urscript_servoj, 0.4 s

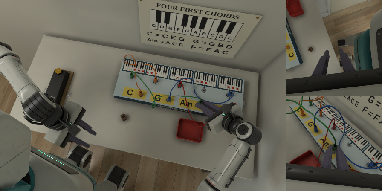R joints 45 49 -15 68 88 -88 120, 588 -368 93, 37 61 -70, 86 -51 1, 14. L joints 103 15 -71 121 -70 85 22, 251 -51 222, -4 -30 -95, -100 -3 6, 36. Torso joints 256. Base. Camera 246 -295 994, 28 18 -94, 45 -89 -3
servoj([0.7868, 0.8518, -0.2572, 1.1861, 1.5373, -1.5406, 2.0885]) # right
rq_move(228) # right
servoj([1.8008, 0.2689, -1.2320, 2.1051, -1.2283, 1.4888, 0.3848]) # left
rq_move(183) # left
set_torso([0.256])
set_base([0.000, 0.000, 0.0000])

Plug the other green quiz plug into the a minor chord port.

servoj([0.7695, 0.8466, -0.2586, 1.1760, 1.5312, -1.5276, 2.0715]) # right
rq_move(255) # right
servoj([1.8006, 0.2678, -1.2329, 2.1032, -1.2287, 1.4889, 0.3838]) # left
set_base([0.000, 0.000, -0.0003])
